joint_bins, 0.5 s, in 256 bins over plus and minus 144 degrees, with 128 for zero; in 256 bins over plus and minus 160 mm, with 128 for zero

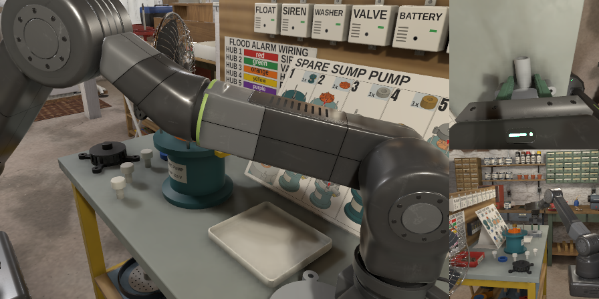R joints 52 60 40 0 79 38, 435 -590 18, 0 0 -100, -100 0 0, 44. Torso joints 382. Base. Camera 156 -691 396, 57 72 -41, 78 -62 -1

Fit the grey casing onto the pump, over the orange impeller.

128 128 129 128 127 128 9 128 128 128 128
